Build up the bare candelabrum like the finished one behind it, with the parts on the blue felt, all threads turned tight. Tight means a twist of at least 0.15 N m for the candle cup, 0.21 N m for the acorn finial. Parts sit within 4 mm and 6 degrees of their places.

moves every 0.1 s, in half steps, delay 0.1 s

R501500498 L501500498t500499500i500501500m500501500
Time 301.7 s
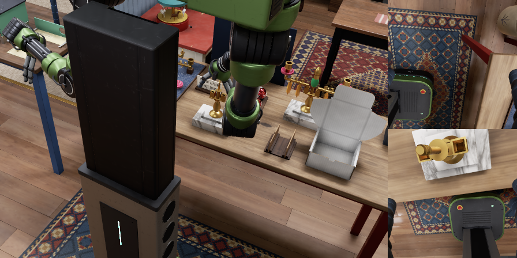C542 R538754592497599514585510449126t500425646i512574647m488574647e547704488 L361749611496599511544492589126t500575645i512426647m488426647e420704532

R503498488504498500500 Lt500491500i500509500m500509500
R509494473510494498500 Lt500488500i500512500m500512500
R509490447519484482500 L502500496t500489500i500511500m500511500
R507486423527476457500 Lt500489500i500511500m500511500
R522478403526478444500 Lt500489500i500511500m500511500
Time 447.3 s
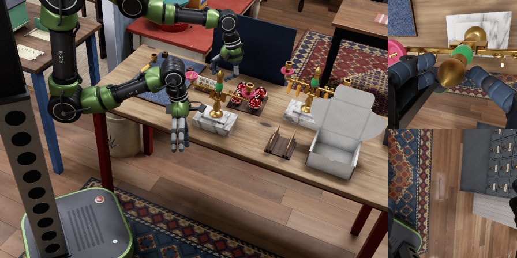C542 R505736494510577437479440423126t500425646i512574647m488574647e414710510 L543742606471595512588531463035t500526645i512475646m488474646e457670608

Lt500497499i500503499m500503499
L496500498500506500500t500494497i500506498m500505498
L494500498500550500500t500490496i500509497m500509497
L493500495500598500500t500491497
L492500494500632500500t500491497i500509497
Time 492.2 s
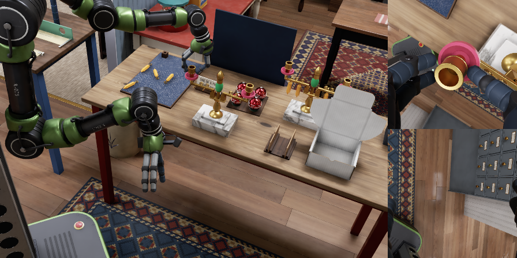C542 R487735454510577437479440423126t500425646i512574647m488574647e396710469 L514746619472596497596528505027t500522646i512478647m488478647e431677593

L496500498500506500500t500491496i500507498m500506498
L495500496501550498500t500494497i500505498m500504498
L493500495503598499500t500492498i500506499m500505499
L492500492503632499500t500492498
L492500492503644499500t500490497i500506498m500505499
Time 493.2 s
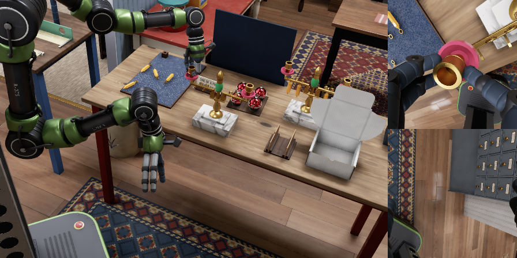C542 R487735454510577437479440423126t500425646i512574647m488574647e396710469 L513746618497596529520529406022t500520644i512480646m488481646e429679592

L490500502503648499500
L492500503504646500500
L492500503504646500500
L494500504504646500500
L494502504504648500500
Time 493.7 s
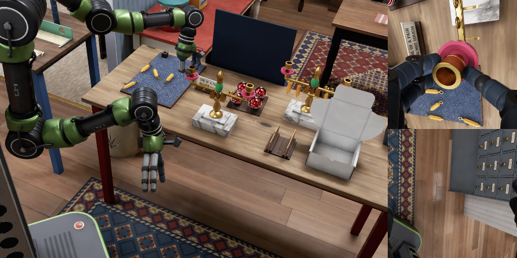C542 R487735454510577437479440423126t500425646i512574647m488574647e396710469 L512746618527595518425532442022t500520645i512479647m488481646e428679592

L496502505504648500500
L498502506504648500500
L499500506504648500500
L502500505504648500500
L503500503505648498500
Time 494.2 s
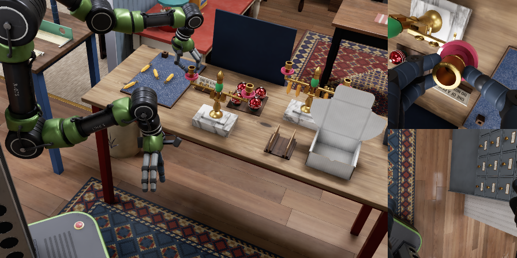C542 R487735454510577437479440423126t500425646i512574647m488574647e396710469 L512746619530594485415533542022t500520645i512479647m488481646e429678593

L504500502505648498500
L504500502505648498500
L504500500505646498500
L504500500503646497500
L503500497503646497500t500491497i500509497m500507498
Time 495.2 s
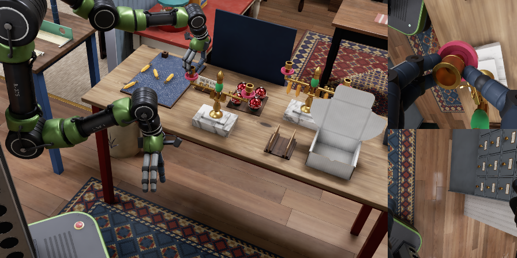C542 R487735454510577437479440423126t500425646i512574647m488574647e396710469 L514746619477596483579529554022t500520645i512480646m488481646e431676593

Lt500493498i500508497m500506498
Lt500494499i500506498m500504499
Lt500495499i500505499
Lt500498500i500502500m500501500
L496500500497492501500t500500499i500499500m500499500
L492500503497452501500t500502500i500498500m500498500
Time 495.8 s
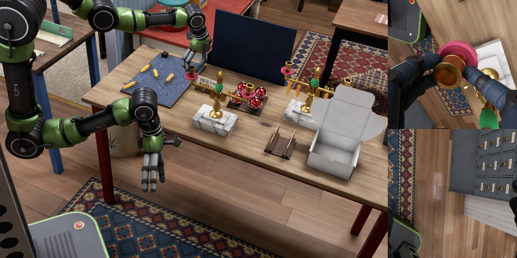C542 R487735454510577437479440423126t500425646i512574647m488574647e396710469 L514746619478596483581528552024t500521645i512479647m488481646e430677593

L490500504497404503500t500503500i500497500m500497500
L489500506497368501500t500504500i500495500m500496500
L490500504497356501500t500506500i500495500m500494500
L490500502497352501500i500496500
L491500501497352503500m500496500
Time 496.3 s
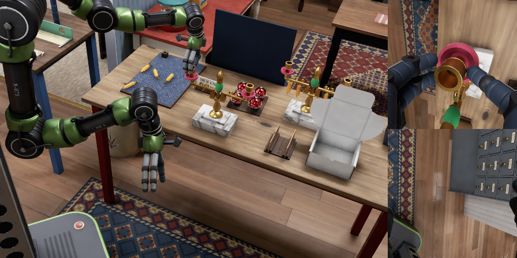C542 R487735454510577437479440423126t500425646i512574647m488574647e396710469 L513746620496595469520531593036t500527645i512474647m488475646e429678593

L492502499497352503500
L493502497497354503500i500499500
L493502495497354503500
L493500495497354503500
L494500493497354503500
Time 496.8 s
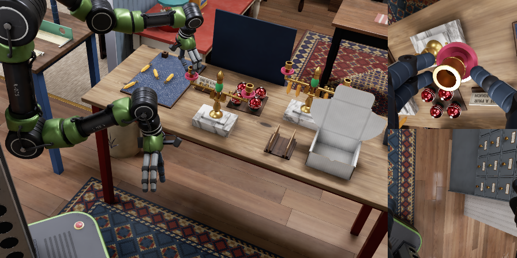C542 R487735454510577437479440423126t500425646i512574647m488574647e396710469 L512746619526594480426533558040t500529645i512472647m488472646e429679593

L496500494497354503500
L497500492495352502500
L499500493495352502500
L500500496495352502500
L502500496497354503500
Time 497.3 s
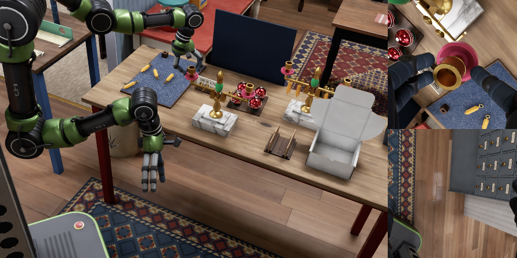C542 R487735454510577437479440423126t500425646i512574647m488574647e396710469 L512746618530595512415532458040t500529645i512472647m488472646e429679592

L502500496497354503500
L502500496496352500500
L503502497496352500500
L503502499496352500500
L504500502495352502500
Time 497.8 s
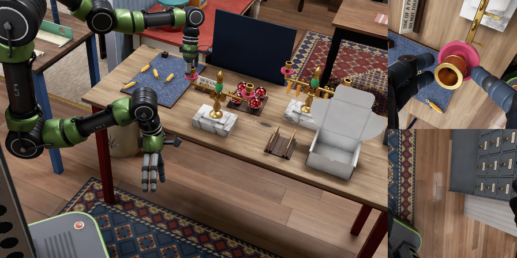C542 R487735454510577437479440423126t500425646i512574647m488574647e396710469 L513746618502595530500530404040t500529645i512472647m488472646e430678592

L504500502496352500500
L503500503496354500500
L502500505496354500500i500501500
L499500506496354500500t500495499i500504499m500503499
L499500506497362501500t500497500i500504500m500503500
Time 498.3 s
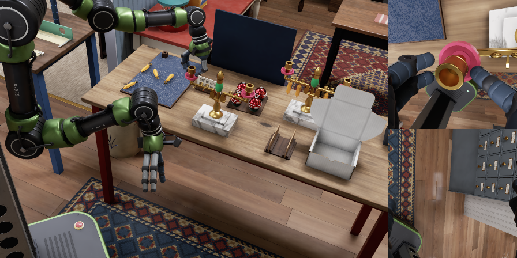C542 R487735454510577437479440423126t500425646i512574647m488574647e396710469 L513746619475596512586528457040t500529645i512472647m488472646e431677593

L501502503498402499500t500489500i500511500m500511500
L500500500t500496499i500503499m500503499
L498500499501484498500t500486495i500511497m500510497
L496500498t500480491i500515494m500515495
L496500498500500500500t500478490i500516494m500517494
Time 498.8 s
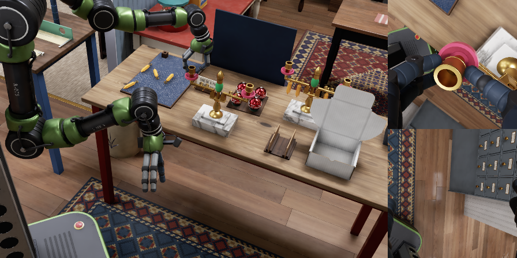C542 R487735454510577437479440423126t500425646i512574647m488574647e396710469 L514746619473596496596528508023t500520644i512481645m488480645e430677593

Lt500478491i500517494m500517494
hold
hold
L494500498502550501500
L493500495503600499500
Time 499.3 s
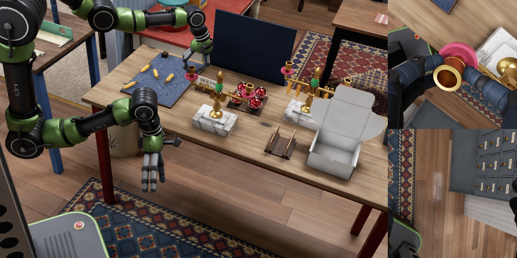C542 R487735454510577437479440423126t500425646i512574647m488574647e396710469 L514746619472596498596528502021t500520644i512482645m488481645e430677593

L494500493503636499500
L492500492503646499500
L490500493503648499500
L489500495503650499500
L488500497503650499500
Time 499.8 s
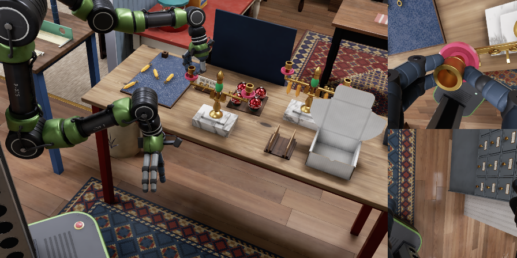C542 R487735454510577437479440423126t500425646i512574647m488574647e396710469 L514746618487596525550528418021t500520644i512482645m488481645e430678592

L487500499503650499500
L487500501503648499500
L486500503504648500500
L488500503504648500500
L489500506504648500500
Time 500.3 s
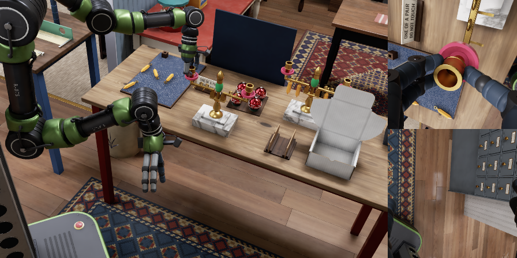C542 R487735454510577437479440423126t500425646i512574647m488574647e396710469 L513746618520595524449531420021t500519644i512482646m488481645e428679592

L490500509504648500500
L492500509504648500500
L493500510504648500500
L496500509506644501500t500480492i500518493
L496500509504630500500
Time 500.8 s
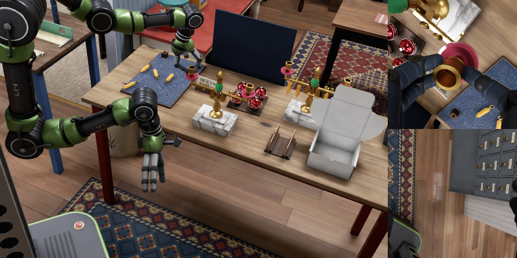C542 R487735454510577437479440423126t500425646i512574647m488574647e396710469 L513746619533594495406533511021t500519644i512482646m488481646e429678593

L497500507504614500500
L498500506503592499500
L497500503503574499500
L497500501503546499500
hold
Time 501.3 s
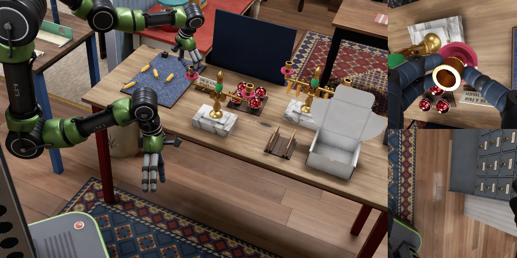C542 R487735454510577437479440423126t500425646i512574647m488574647e396710469 L513746620523595477434532568020t500519643i512481646m488480646e430678593

L496500500
hold
hold
L497500501499532497500
L499500502501558498500t500481493i500519492
L497500501501556498500
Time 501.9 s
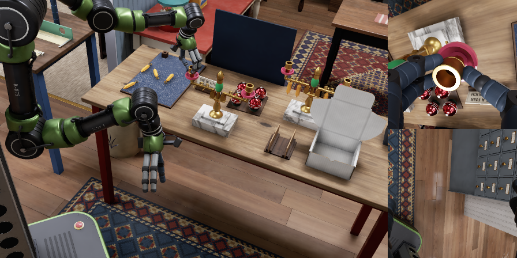C542 R487735454510577437479440423126t500425646i512574647m488574647e396710469 L513746620520595475443532576020t500518644i512481646m488480646e430678593

hold
L496502498
hold
hold
L498502499499532497500
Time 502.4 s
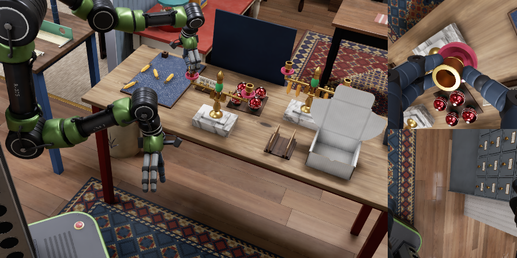C542 R487735454510577437479440423126t500425646i512574647m488574647e396710469 L513746620515595473458531585020t500518644i512482646m488480646e430677593

L500502500499560497500
L500502500501556498500
L498502499501532498500
hold
hold
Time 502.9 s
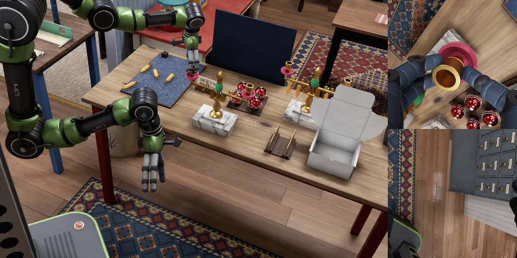C542 R487735454510577437480440423126t500425646i512574647m488574647e396710469 L513746620508595470482531594020t500518644i512482646m488480646e430677593

hold
L497502497498524499500
L497502497498542499500
L497502497499542497500
hold
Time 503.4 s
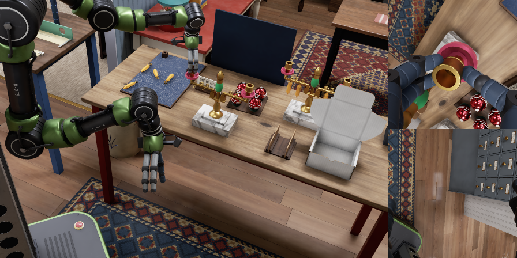C542 R487735454510577437479440423126t500425646i512574647m488574647e396710469 L513746620503595470496530595020t500518644i512483646m488479646e430677593

Lm500520492
hold
hold
L501502498498524499500
L501502498500542500500
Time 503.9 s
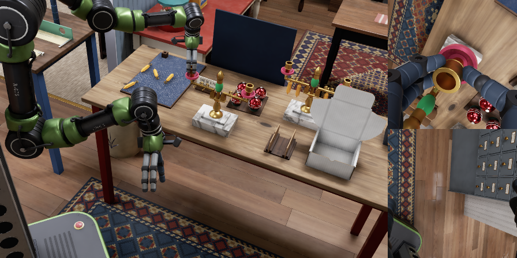C542 R487735454510577437479440423126t500425646i512574647m488574647e396710470 L513746620502595470502530595020t500518644i512484645m488479646e430677593

L502502496500540500500
Lt500482493i500512494m500521492
hold
hold
hold
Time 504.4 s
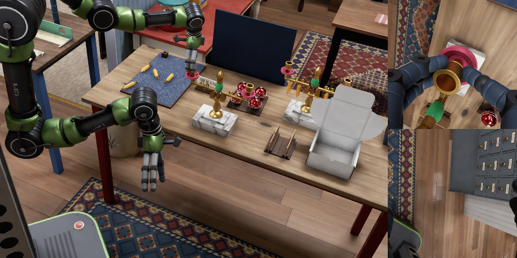C542 R487735454510577437479440423126t500425646i512574647m488574647e396710470 L513746621496596471520530593018t500519644i512487644m488479646e430677593

L502502494496524498500i500510495m500522491
L503502493499542497500
L505502493499540497500i500508497
L503502493499524497500
Li500503499m500523490
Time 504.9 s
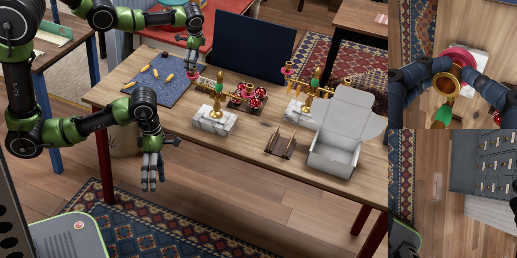C542 R487735454510577437479440423126t500425646i512574647m488574647e396710470 L513746621491596472536529588015t500517643i512492642m488478646e430677593

hold
L503502493498502499500
hold
hold
L505502493498532499500
L506502492500558500500
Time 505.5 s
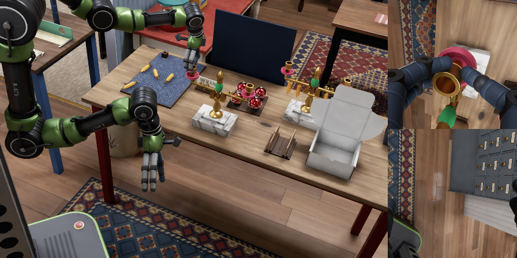C542 R487735454510577437479440423126t500425646i512574647m488574647e396710469 L513746621490596472539529587015t500517643i512491642m488478646e430677593

L506502492501556498500i500503499m500524489
hold
hold
L503502493496504498500
Lt500486495i500501500m500527489
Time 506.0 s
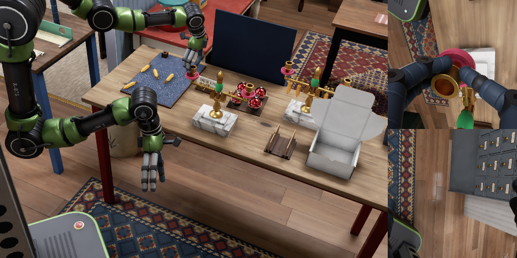C542 R487735454510577437479440423126t500425646i512574647m488574647e396710469 L513746621483596477561528574013t500515643i512492642m488477646e430677593

hold
L503504493498506499500
L504502491500530500500
L504502491500556500500m500528488
L505502489501554498500t500488496i500505498m500526489
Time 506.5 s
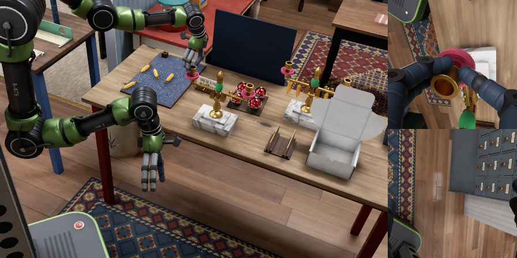C542 R487735454510577437479440423126t500425646i512574647m488574647e396710469 L513746621481596478568529568012t500514643i512492642m488477646e430677594

L504504491
hold
L504502491498504499500t500492497i500501500
L505502489t500494498i500499501m500525489
Li500498501m500524489
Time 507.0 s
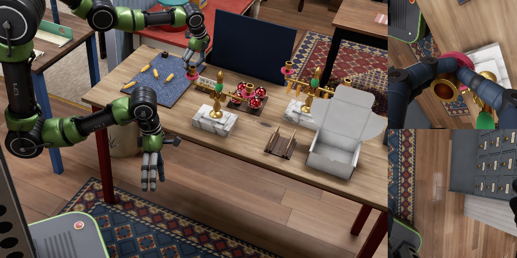C542 R487735454510577437479440423126t500425646i512574647m488574647e396710470 L513746621478596483580528554008t500513642i512497641m488477646e430677594

Lt500496499m500519493
Lt500498500i500500499m500508498
L505502489497496501500t500500499m500499500
L506502485497460501500t500502500i500499500m500498500
L506502481496414500500t500503500i500497501m500498500
L503502482496380500500t500504501i500495501m500498500
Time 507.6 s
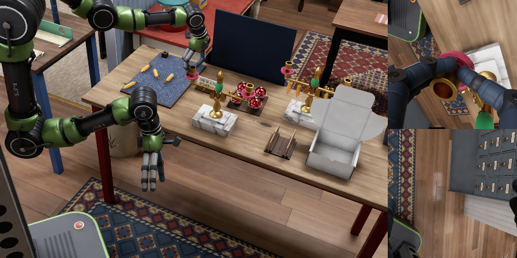C542 R487735454510577437479440423126t500425646i512574647m488574647e396710469 L513746620479596479573529562014t500515643i512496640m488473647e431676593

L499500487496364500500t500511501i500481504m500494499
L501500487497362501500t500513502i500472507m500494499
L501500487497360501500t500510502i500466508m500495499
L503502488497360501500i500465507
L505500489497360501500t500500501i500478506m500503501
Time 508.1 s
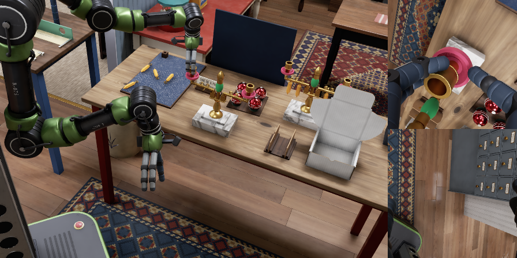C542 R487735454510577437479440423126t500425646i512574647m488574647e396710469 L513746619507595468488532594040t500529645i512476645m488466646e430678593

L496502494496360505500t500501501i500501501m500504501
L491500496497368503500i500509499m500507500
L487500499497404503500i500513499m500512500
L489502500499450502500i500513500m500512500
Li500512500m500511500
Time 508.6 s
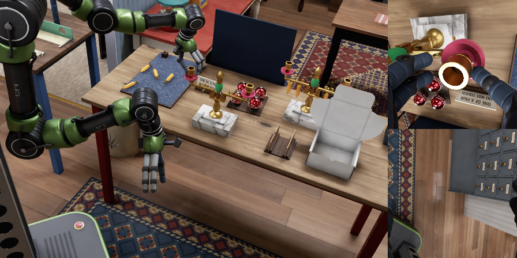C542 R487735454510577437479440423126t500425646i512574647m488574647e396710469 L513746618529594484417533546038t500530646i512473647m488475647e429678592

L500502500t500494499i500501500m500501500
Lt500485496i500505497m500506497
Lt500493500i500504500m500503500
Lt500496499i500505499m500505499
Lt500488495i500511497m500512496
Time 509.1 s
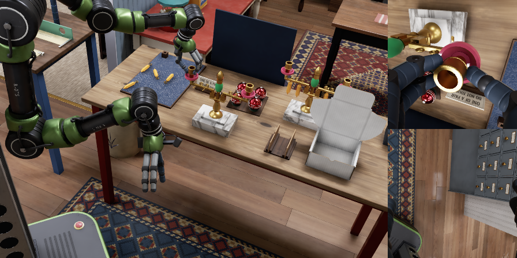C542 R487735454510577437479440423126t500425646i512574647m488574647e396710470 L513747618529595485416532543025t500524645i512482646m488482646e430678592

Lt500477490i500516494m500518493
Lt500477490i500516493
Lt500478491i500518493m500519492
L498500499501514498500
L499500502501550498500
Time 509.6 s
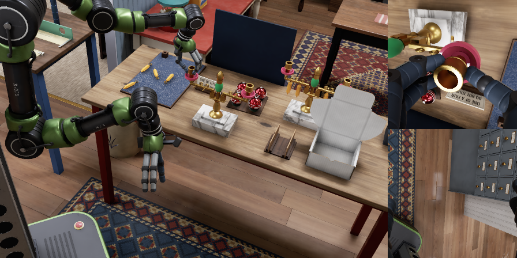C542 R487735454510577437479440423126t500425646i512574647m488574647e396710470 L513747618529595485416532544021t500522644i512484646m488484646e430678592

L498500504501570498500
L498500504501558498500t500481493i500516494m500517494
Lt500479492i500518492m500517493
Li500519492
hold
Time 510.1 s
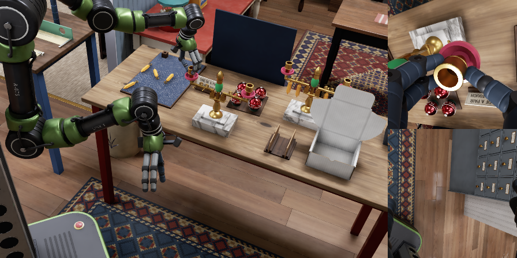C542 R487735454510577437479440423126t500425646i512574647m488574647e396710469 L513747619523595477435532569021t500522644i512483646m488486646e430678593

Li500520491
L497498497500510500500
L498500499501530498500
L498498499501542498500
L497498501501534498500
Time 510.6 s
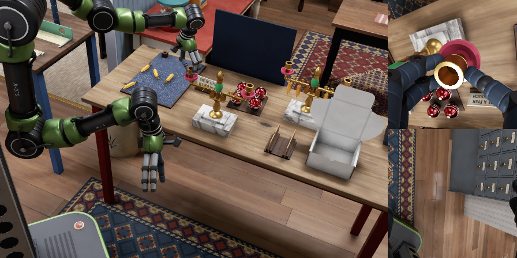C542 R487735454510577437479440423126t500425646i512574647m488574647e396710469 L513747618521595475442532575019t500521644i512482647m488488645e430678593

Li500522490m500512494
hold
hold
Lt500483494i500520492m500509496
Lt500493498i500509497m500504499
Lt500501500i500499500m500499500
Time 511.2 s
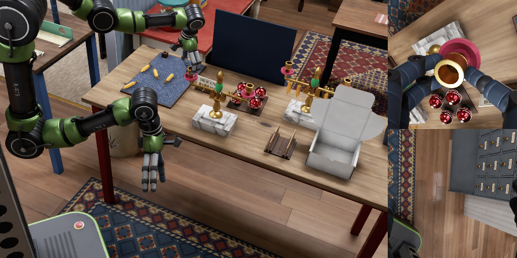C542 R487735454510577437479440423126t500425646i512574647m488574647e396710469 L513747618518595474450532581019t500521643i512481647m488488645e430678592

L494496498t500502500i500498500m500498500
L494482499t500503500i500498500m500497500
L494466499t500503500i500497499m500497499
L496452500t500507501i500493499m500488500
L497450501m500486500
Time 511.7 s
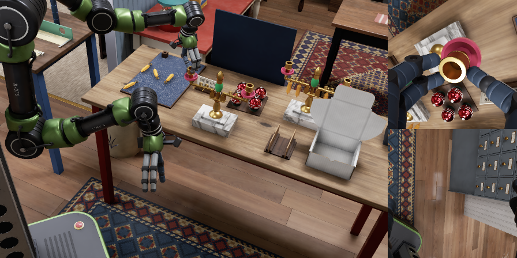C542 R487735454510577437479440423126t500425646i512574647m488574647e396710469 L513742618518595473451532581030t500526644i512476647m488482645e429679592

L497456501t500503501i500496500m500489501
L498468499t500499501m500496501
L498482499t500499501
hold
hold
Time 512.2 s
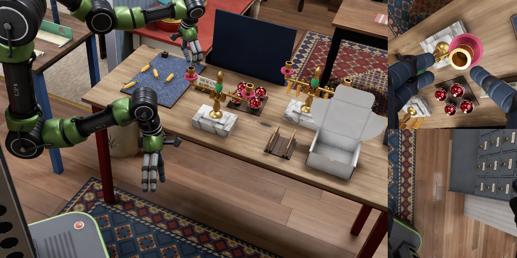C542 R487735454510577437479440423126t500425646i512574647m488574647e396710469 L513735618518595473451532581039t500529646i512472647m488472646e429679592

hold
Lm500499500
Lt500507502i500493502m500493502
Lt500520504i500480504m500478504
Lt500536502i500464502m500469503
Lt500536498i500463498m500462498
Lm500473496
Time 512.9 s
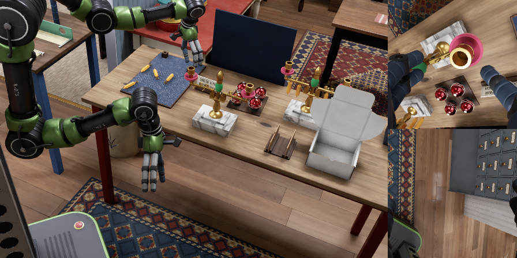C542 R487735454510577437479440423126t500425646i512574647m488574647e396710469 L513735618518595473451532581092t500556650i512446651m488447651e429679592

Lt500513496i500487496
Lt500506498i500494498
hold
L496498500500498500500t500496500i500504500m500503500
L486488507501488498500t500487500i500512500m500511500
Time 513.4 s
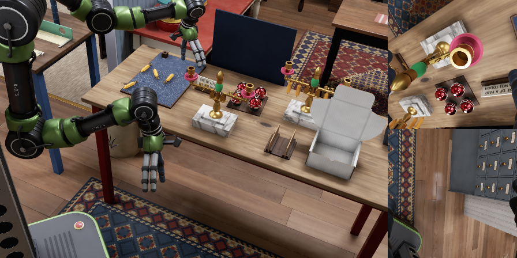C542 R487735454510577437479440423126t500425646i512574647m488574647e396710469 L513735618518595473451532581126t500575645i512426646m488427647e429679592

L472478514501472492500i500512500m500511500
L449488528502448479500t500489499i500511499m500510499
L426508540502428464500t500489500i500511500m500510500
L409530550498408458500t500488500i500512500m500511500
L403544554489396459500t500487500i500512500m500511500
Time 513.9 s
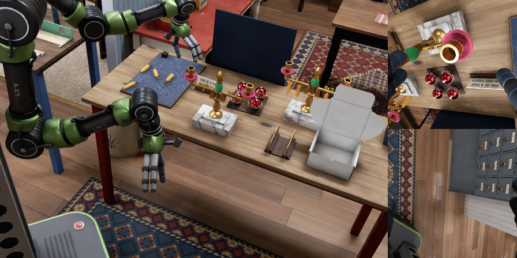C542 R487735454510577437480440423126t500425646i512574647m488574647e396710469 L505734624539591484432540562095t500556645i512445647m488443647e412693591

L405552555476388470500t500488496i500512497m500511500
L411558556463386480500t500488490i500512491m500511494
L416558553453386489500t500487485i500513485m500511490
L421558553449388493500t500488488i500511487m500513485
L422556551448388495500t500489493i500510493m500511489
